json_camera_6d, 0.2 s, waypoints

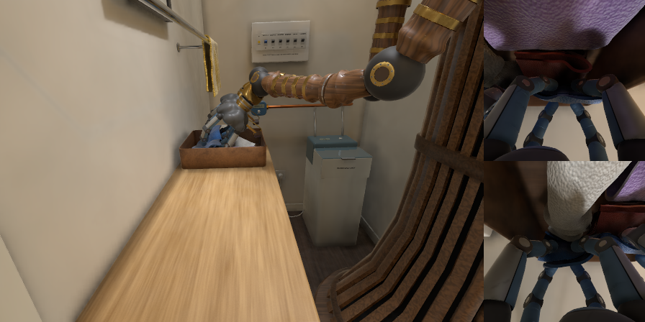R -117 -128 1031, -65 70 29, -55 -18 -82, 40, tips 0 -30 179, 30 0 179, 0 30 179, -30 0 179. L -118 -65 910, -66 70 28, 52 69 -50, 40, tips 0 30 179, 30 0 179, 0 -30 179, -30 0 179. Base. Camera 1202, -3 -93 -36
{"right": {"position": [-0.117, -0.128, 1.031], "rotation": [0.522, 0.693, -0.497, -0.546, -0.175, -0.819], "gripper": 0.040, "thumb": [0.000, -0.030, 0.179], "index": [0.030, 0.000, 0.179], "middle": [0.000, 0.030, 0.179], "ring": [-0.030, 0.000, 0.179]}, "left": {"position": [-0.118, -0.065, 0.910], "rotation": [0.543, 0.179, 0.820, 0.524, 0.691, -0.498], "gripper": 0.040, "thumb": [0.000, 0.030, 0.179], "index": [0.030, 0.000, 0.179], "middle": [0.000, -0.030, 0.179], "ring": [-0.030, 0.000, 0.179]}, "base": [0.000, 0.000, 0.000]}

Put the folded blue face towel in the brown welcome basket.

{"right": {"position": [-0.116, -0.130, 1.030], "rotation": [0.527, 0.689, -0.498, -0.551, -0.170, -0.817], "gripper": 0.049, "thumb": [0.000, -0.036, 0.179], "index": [0.036, 0.000, 0.179], "middle": [0.000, 0.036, 0.179], "ring": [-0.036, 0.000, 0.179]}, "left": {"position": [-0.117, -0.067, 0.909], "rotation": [0.548, 0.174, 0.819, 0.528, 0.687, -0.499], "gripper": 0.049, "thumb": [0.000, 0.036, 0.179], "index": [0.036, 0.000, 0.179], "middle": [0.000, -0.036, 0.179], "ring": [-0.036, 0.000, 0.179]}, "base": [0.000, 0.000, 0.000]}
